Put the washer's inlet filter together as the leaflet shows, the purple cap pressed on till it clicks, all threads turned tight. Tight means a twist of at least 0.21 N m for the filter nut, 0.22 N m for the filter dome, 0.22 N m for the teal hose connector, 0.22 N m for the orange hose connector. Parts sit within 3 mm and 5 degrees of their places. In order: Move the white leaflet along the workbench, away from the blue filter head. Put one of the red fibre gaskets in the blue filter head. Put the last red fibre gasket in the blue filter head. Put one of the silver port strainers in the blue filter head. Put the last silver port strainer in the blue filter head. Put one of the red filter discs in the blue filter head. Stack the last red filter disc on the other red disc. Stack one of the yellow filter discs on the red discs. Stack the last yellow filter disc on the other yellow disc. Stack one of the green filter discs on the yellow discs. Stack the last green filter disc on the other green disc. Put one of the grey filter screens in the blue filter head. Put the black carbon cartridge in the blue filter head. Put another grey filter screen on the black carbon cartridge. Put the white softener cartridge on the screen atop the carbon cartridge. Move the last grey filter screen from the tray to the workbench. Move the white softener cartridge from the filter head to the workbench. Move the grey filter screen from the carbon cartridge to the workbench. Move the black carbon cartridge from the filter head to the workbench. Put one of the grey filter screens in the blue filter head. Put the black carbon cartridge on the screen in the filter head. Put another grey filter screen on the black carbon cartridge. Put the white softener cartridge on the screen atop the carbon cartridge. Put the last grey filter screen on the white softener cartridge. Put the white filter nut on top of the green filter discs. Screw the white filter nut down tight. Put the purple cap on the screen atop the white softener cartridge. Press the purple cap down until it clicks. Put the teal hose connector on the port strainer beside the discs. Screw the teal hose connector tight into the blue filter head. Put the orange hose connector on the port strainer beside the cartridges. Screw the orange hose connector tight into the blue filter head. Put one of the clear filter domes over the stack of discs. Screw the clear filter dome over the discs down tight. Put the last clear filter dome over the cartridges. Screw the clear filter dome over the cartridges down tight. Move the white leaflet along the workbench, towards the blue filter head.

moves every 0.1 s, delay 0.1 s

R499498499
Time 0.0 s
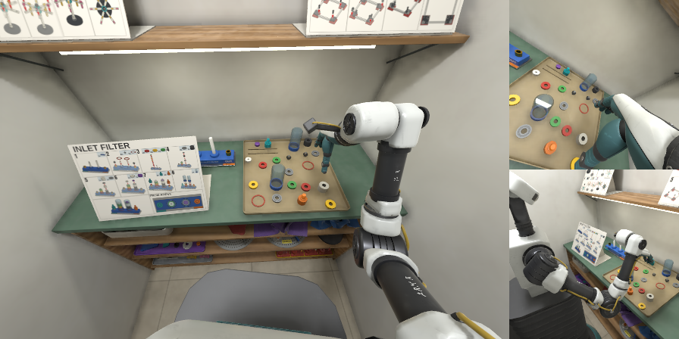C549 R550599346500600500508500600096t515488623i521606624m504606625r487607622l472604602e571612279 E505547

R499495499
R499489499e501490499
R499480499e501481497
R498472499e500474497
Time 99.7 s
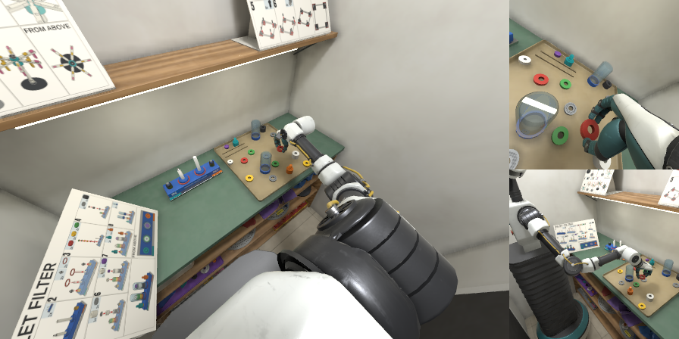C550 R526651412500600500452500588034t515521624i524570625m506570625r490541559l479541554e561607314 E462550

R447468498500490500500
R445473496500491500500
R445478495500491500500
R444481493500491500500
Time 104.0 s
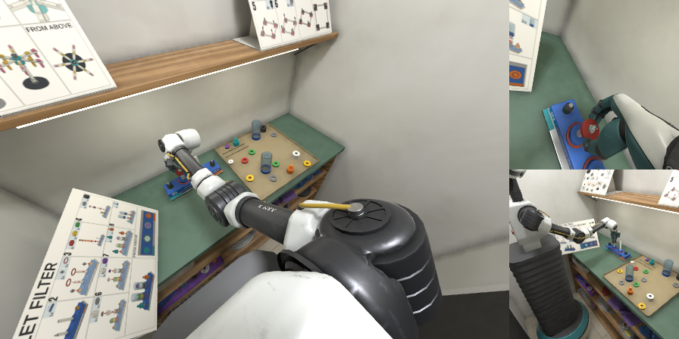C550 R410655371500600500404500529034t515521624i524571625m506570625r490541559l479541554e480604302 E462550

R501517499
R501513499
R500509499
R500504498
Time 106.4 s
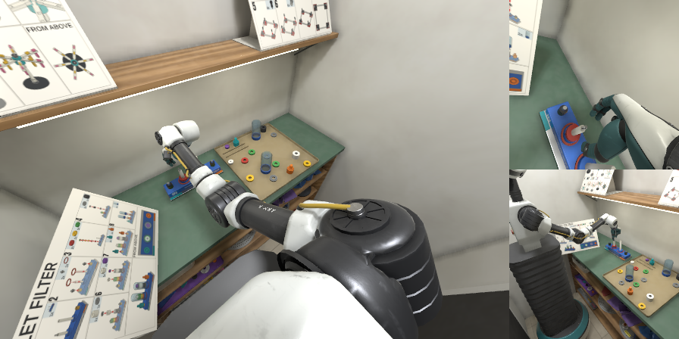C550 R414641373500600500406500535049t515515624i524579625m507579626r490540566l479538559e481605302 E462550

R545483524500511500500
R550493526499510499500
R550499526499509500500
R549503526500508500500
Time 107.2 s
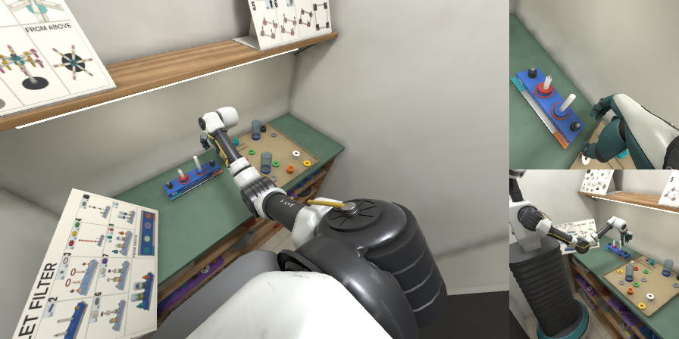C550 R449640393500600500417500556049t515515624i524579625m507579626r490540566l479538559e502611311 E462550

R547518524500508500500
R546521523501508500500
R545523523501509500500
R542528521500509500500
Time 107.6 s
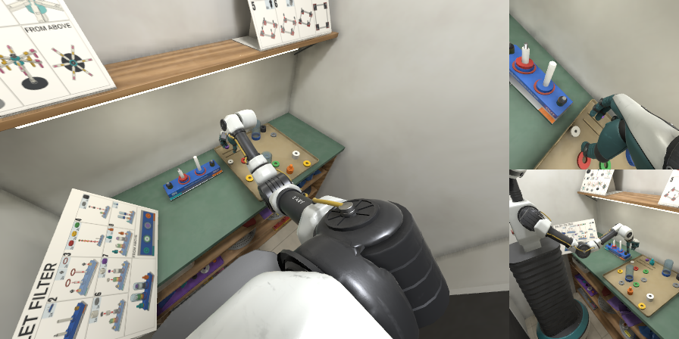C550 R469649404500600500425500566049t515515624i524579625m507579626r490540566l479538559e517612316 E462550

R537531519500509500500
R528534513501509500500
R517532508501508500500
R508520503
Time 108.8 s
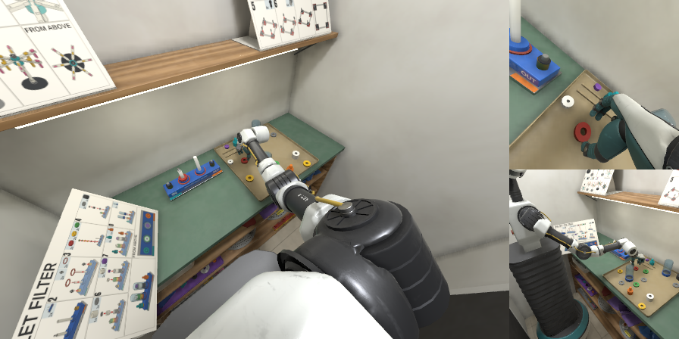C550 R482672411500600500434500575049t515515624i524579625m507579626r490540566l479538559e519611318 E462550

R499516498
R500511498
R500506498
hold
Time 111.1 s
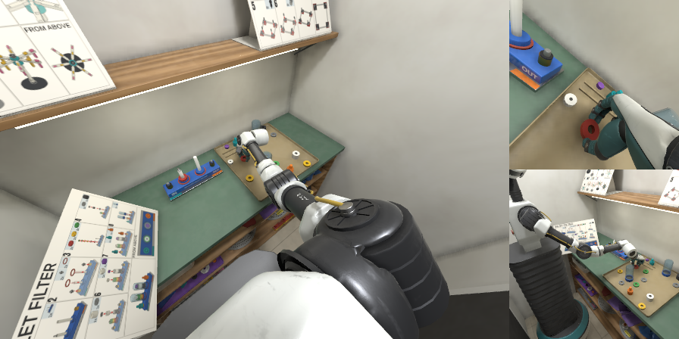C550 R480669410500600500432500573035t515521624i523570625m506570625r490540561l479539555e519612317 E462550

R470456482500490500500
R461459478500490500500t500506499r500501498l500501499
R457462476500490500500
R454465475500491500500
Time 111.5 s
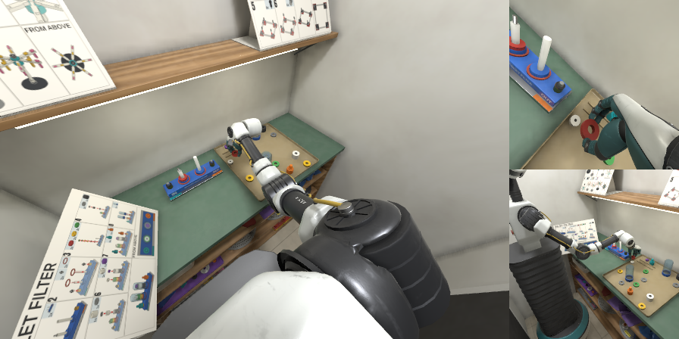C550 R467654403500600501423500564034t515521624i523570625m506570625r490541559l478541554e515613315 E462550

R453469473499491500500
R452471473499491500500
R452474472500491500500
R451477472500491500500
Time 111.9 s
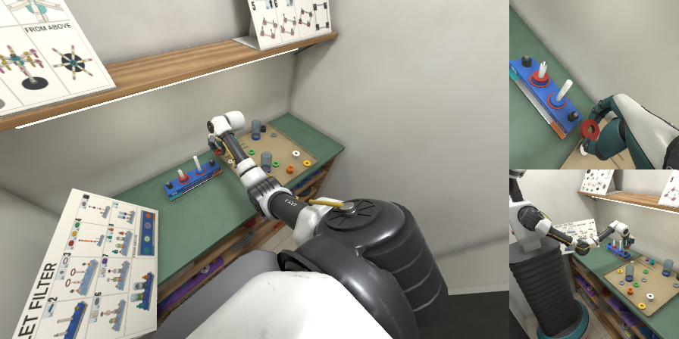C550 R449643393500600500416500554034t515521624i523570625m506570625r490541559l478541554e503612311 E462550

R449479471500491500500
R449481472500490500500
R448485471500490500500
R448491470500489500500
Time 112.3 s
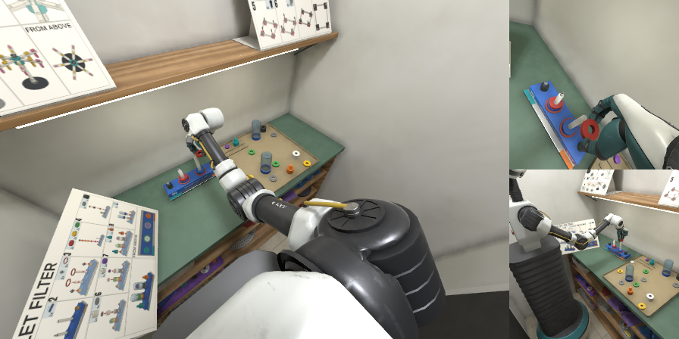C550 R431637383500600500410500544034t515521624i523570625m506570625r490541559l478541554e493609308 E462550

R448498470500488500500
R456508474500488500500
R468518481500489500500
R482521488500492501500
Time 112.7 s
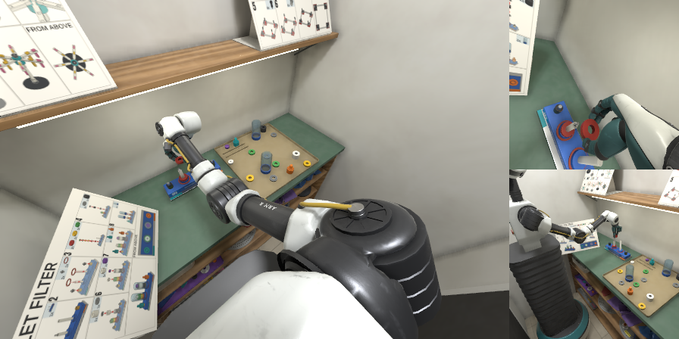C550 R412640372501600500404501528034t515521624i523570625m506570625r490541559l478541554e480602303 E462550

R492512495500496501500
R498503498
hold
hold
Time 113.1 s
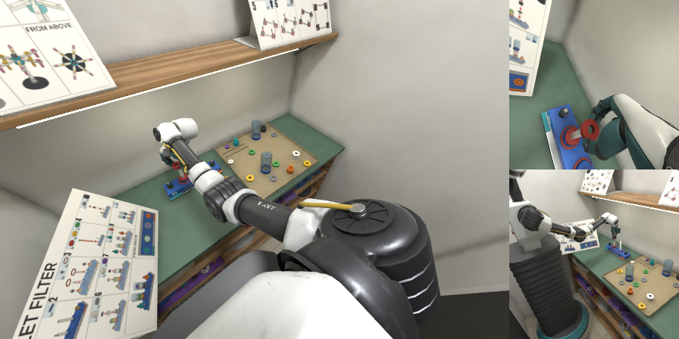C550 R410643371500600500403500524034t515521624i523570625m506570625r490541559l478541554e479601303 E462550

R499501497
R499504497
R500507497
R500508499
R500511499
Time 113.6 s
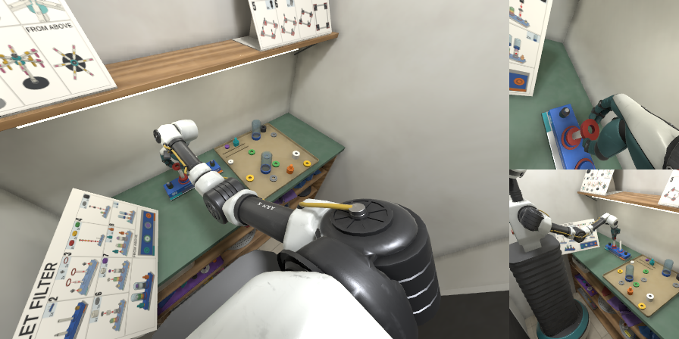C550 R410645371500600500403500524034t515521624i523570625m506570625r490541559l478541554e479602303 E462550

R500515499
R500521498
R500526498
R500525498
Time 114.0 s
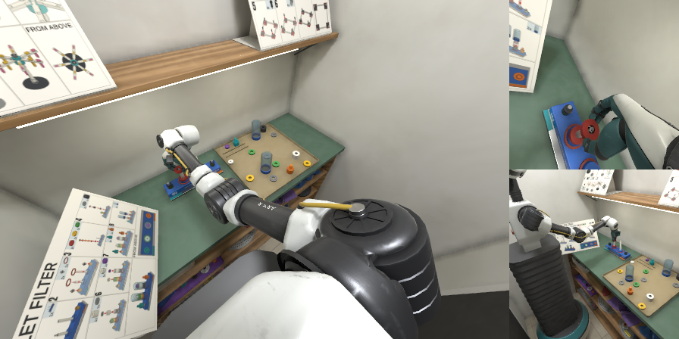C550 R409651371500600500403500525034t515521624i523570625m506570625r490541559l478541554e479602303 E462550

R500522499
R500516499
R500512498
R500506498
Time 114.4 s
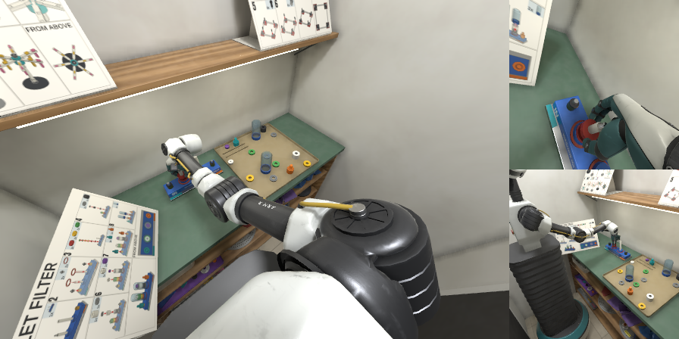C550 R409661371500600500403500524034t515521624i523570625m506570625r490541559l478541554e480601304 E462550

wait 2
Rt500504500i501498500
Rt500501500i500499500m500499500
Rt500499500i500501500m500501500
Rt500497500i499504500m500503500
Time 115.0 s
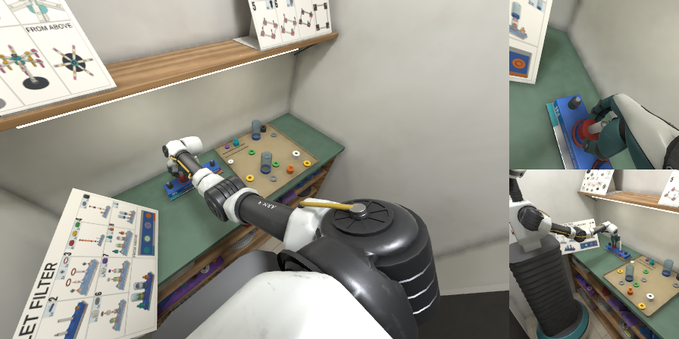C550 R409663371500600500403500525036t515520624i524570625m506571625r490541559l478541554e479601304 E462550

Rt500495500i500506500m500505500
Rt500494500i500507500m500508500r500500502l500499502
R500497499t500497500m500506500l500499504
hold
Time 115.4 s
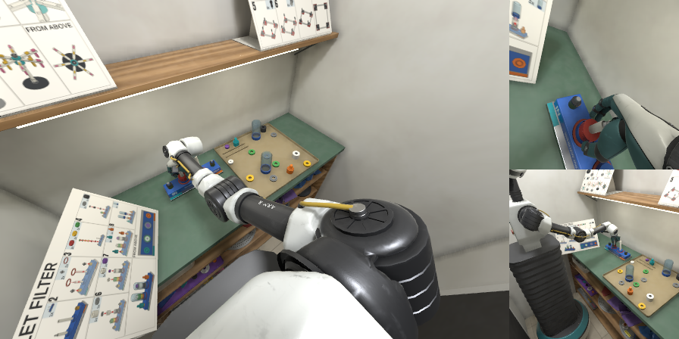C550 R409663371500600500403500525049t515514624i523578625m506578625r490541560l478540555e480601304 E462550

R500495499r500500502l501499504
R500481499
R500466499r500500502
R501455499501502500500r500500502
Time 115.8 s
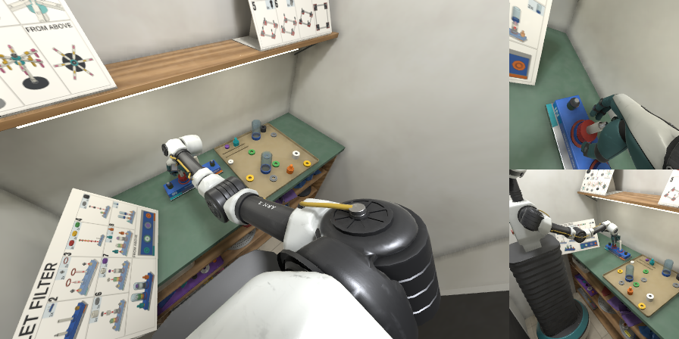C550 R409659371500600500403500525050t515514624i523579625m506579625r490541562l479539559e480602304 E462550

R503454498500505500500r500500502
R511460500500511500500r500500502
R520470503500516499500
R532480505499520499500r500499501
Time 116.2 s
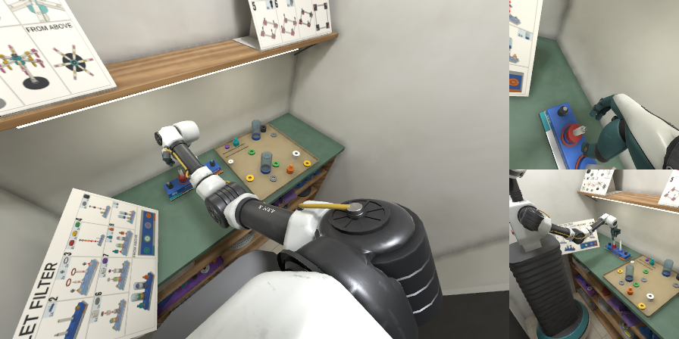C550 R414642372500600501407500537050t515514624i523579625m506579625r490541565l479539559e481606300 E462550

R541484508500520500500r500499501
R549488509500520500500
R555490510500520499500
R557493510500519499500
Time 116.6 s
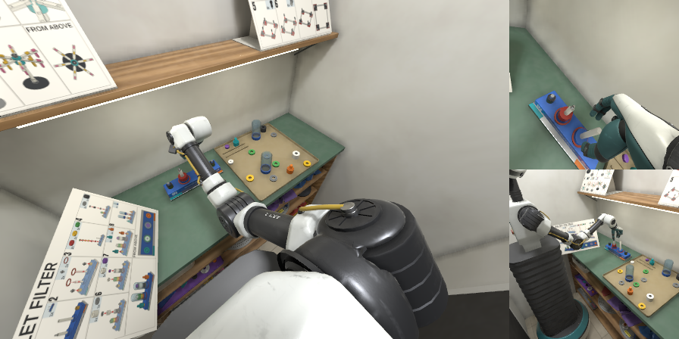C550 R429638375500600500419500558050t515514624i523579625m506579625r490540566l479539559e487612298 E462550

R558496511500518499500
R558498511500517500500
R557499511500516500500
R557500511500516499500
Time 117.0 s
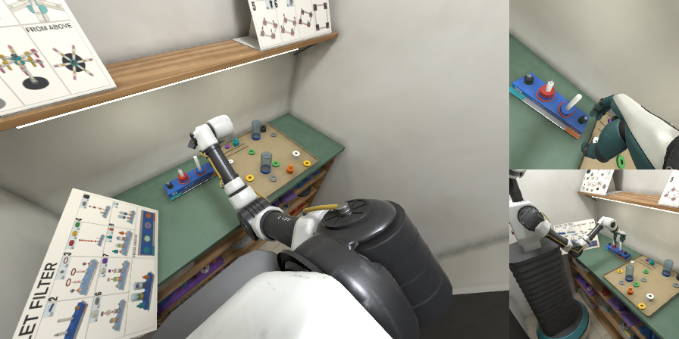C550 R454637381500600500438500578050t515514624i523579625m506579625r490540566l479539559e504622299 E462550

R557501511499516499500
R557502511499516500500
R557503511500515500500
R558503511500515500500
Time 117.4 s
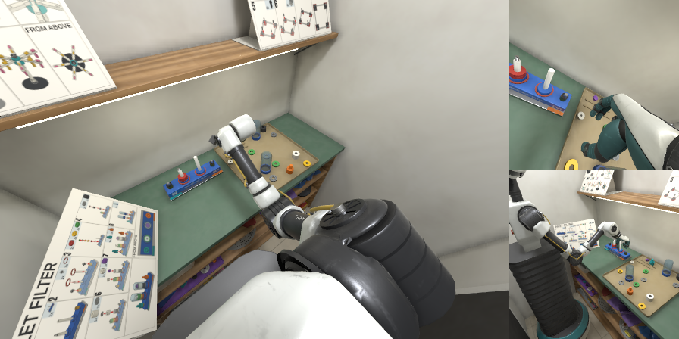C550 R474638385500600500454500589050t515514624i523579625m506579625r490540566l479539559e517624301 E462550

R558504511500515499500
R558505511500516499500
R556506510500515500500
R557506510500515500500
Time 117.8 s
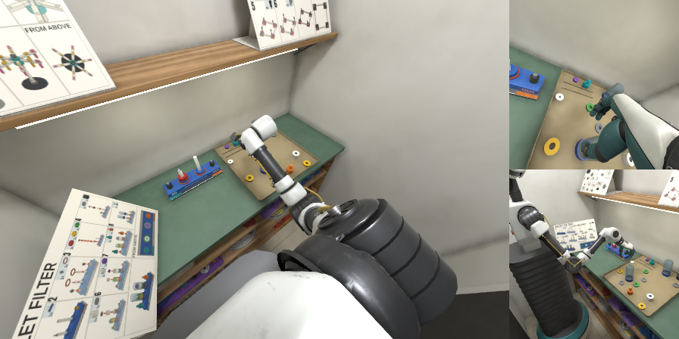C550 R496640390500600499473501596050t515514624i523579625m506579625r490540566l479539559e538623304 E462550

R556507511500515500500
R557508511500516499500
R557509511501516499500
R556510511501516500500
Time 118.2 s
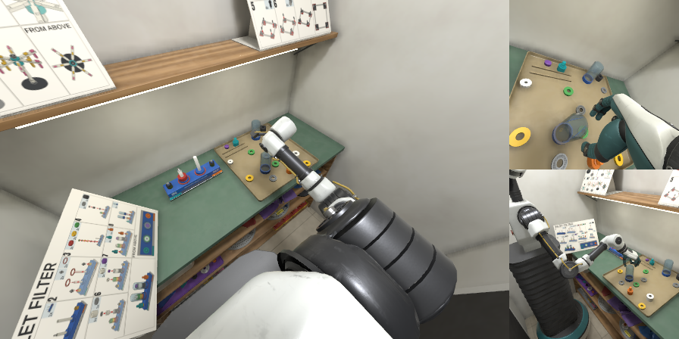C550 R518644395500600499494501600050t515514624i523579625m506579625r490540566l479539559e560616305 E462550

R556512511500516500500
R555512511500517500500
R555514510500518499500
R555516510500518499500
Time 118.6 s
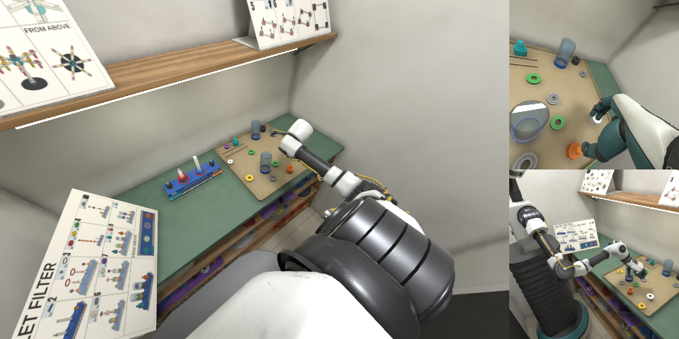C550 R543650401500600500519500598050t515514624i523579625m506579625r490540566l479539559e577604305 E462550

R553518510500519499500
R548520510501520500500
R542522508501520500500
R532524506500520499500
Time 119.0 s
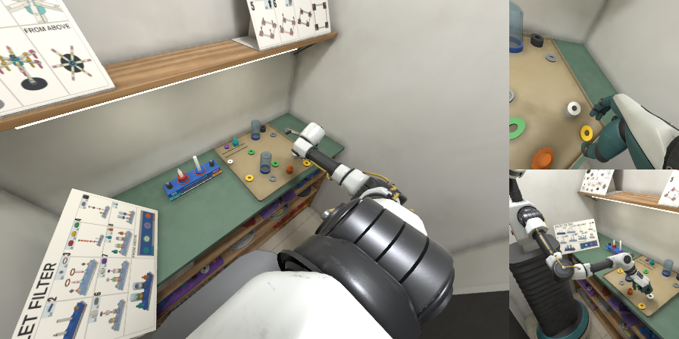C550 R563658405499600500544501590050t515514624i523579625m506579625r490540566l479539559e577603305 E462550

R521524504500519499500
R508516501500513499500
R502507499
hold
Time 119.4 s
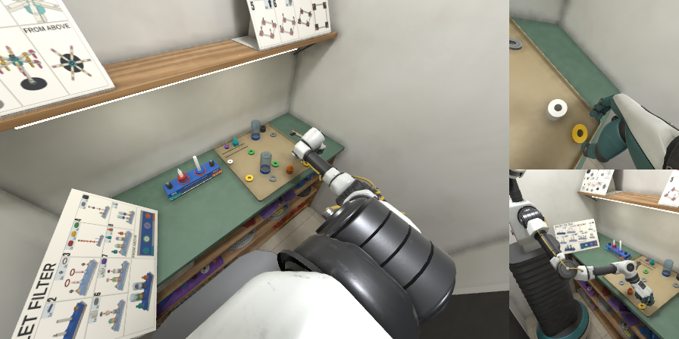C550 R569665406500600499560501580050t515514624i523579625m506579625r490540566l479539559e570608306 E462550

hold
R499498499
hold
hold
hold
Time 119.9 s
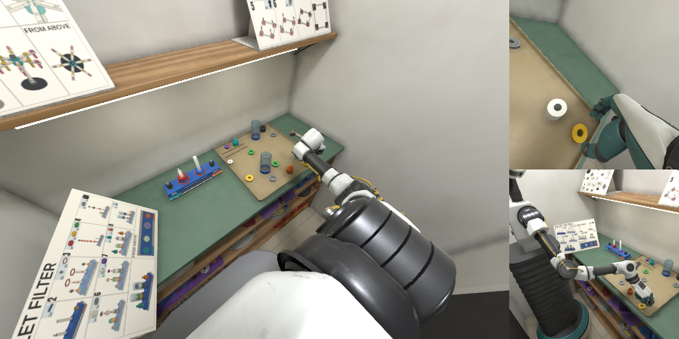C550 R569665407500600500560500580050t515514624i523579625m506579625r490540566l479539559e570609307 E462550

hold
R498498500
hold
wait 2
R499508498
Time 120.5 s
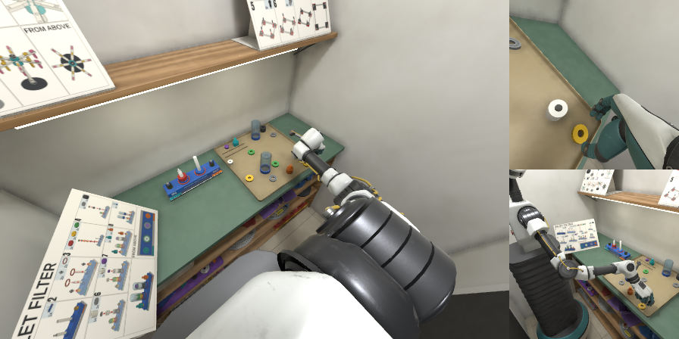C550 R568665407500600500560500580050t515514624i523579625m506579625r490540566l479539559e569609307 E462550

R500519498
R500524498
R499521499
R499515499
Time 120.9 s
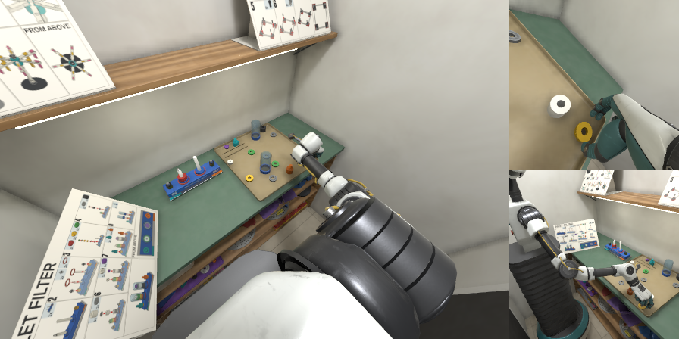C550 R569672407500600499560500580050t515514624i523579625m506579625r490540566l479539559e566611307 E462550

R499511499
R499506499
R499502499
R500499499
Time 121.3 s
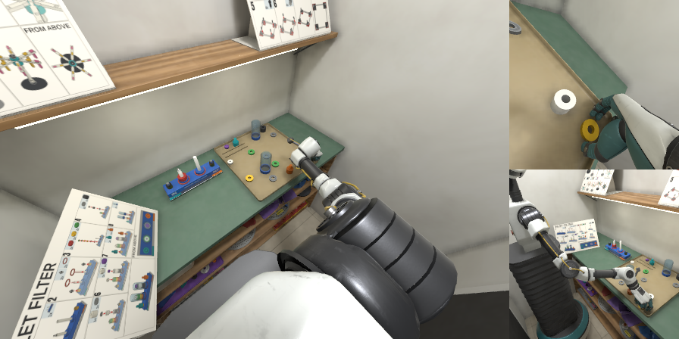C550 R568677407500600499560500580050t515514624i523579625m506579625r490540566l479539559e562613307 E462550

hold
hold
Rt500505500i500495500m500495500
hold
Rt500505500i500495500m500495500
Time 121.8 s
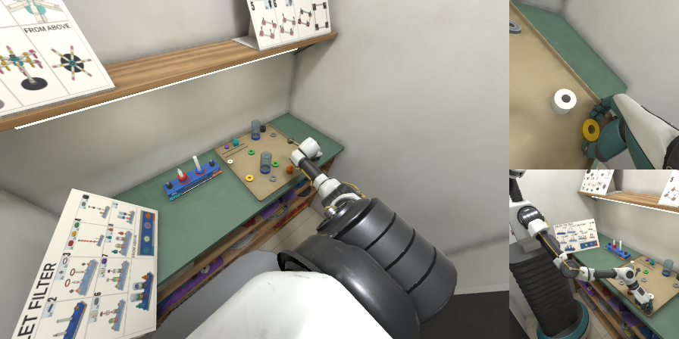C550 R568677407500600500560500580045t515517625i523576625m506577625r490540566l479539559e562613307 E462550

Rt500505500i500495500m500495500
Ri500495500m500495500
Rt500504500i500495500m500495500
Rt500501500i500499500m500499500
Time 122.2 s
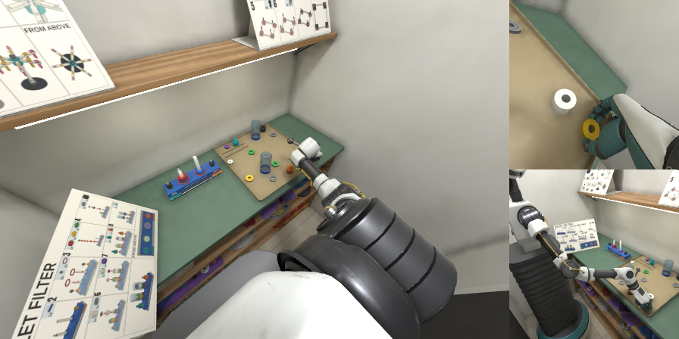C550 R568677407500600500560500580035t515521625i524571626m506571626r490540566l479539559e562613307 E462550

Rt501506499i500498499m500498499r500500499l500500499
R499497499t501507498r500500497l500500497
R499488499500499500500t501508499i500497500m500496499l501500497
R498477499500497500500i500496500r500500497
R495464498500493500500r500500497l501501498
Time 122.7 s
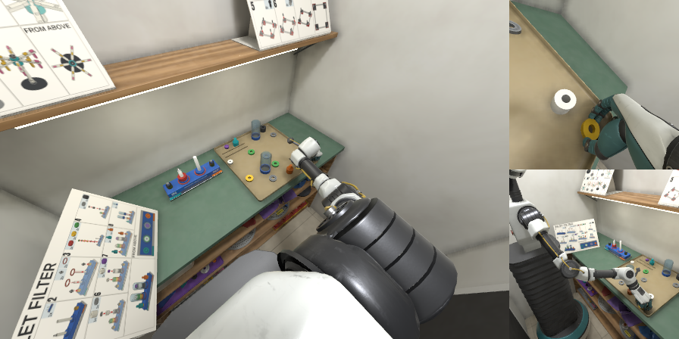C550 R568675407500600499559500581034t515522624i524570626m506571625r490540563l479539557e565612306 E462550

R489456496500488500500
R478452494500483500500
R466453492500480501500i499497499r500501498l500501498
R455458490500479501500
